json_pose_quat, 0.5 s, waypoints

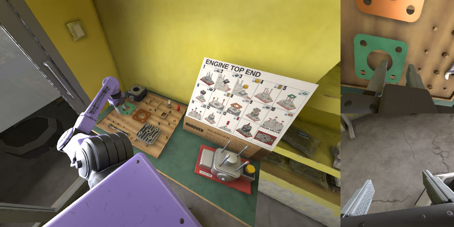R -100 -287 486, -82 0 -57, 0 100 0, 94. L 245 691 860, 0 -1 -100, -94 -34 0, 39. Base. Head 48 50. Camera 103 57 1489, 43 47 -77, 74 -68 0
{"right": {"position": [-0.100, -0.287, 0.486], "rotation": [0.464, 0.000, -0.886, 0.000], "gripper": 0.094}, "left": {"position": [0.245, 0.691, 0.860], "rotation": [0.002, 0.819, -0.574, 0.002], "gripper": 0.039}, "base": [0.000, 0.000, 0.000], "head": [0.829, 0.872]}

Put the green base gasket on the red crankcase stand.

{"right": {"position": [-0.101, -0.287, 0.486]}, "left": {"position": [0.245, 0.690, 0.846], "rotation": [0.001, 0.819, -0.574, 0.002]}}
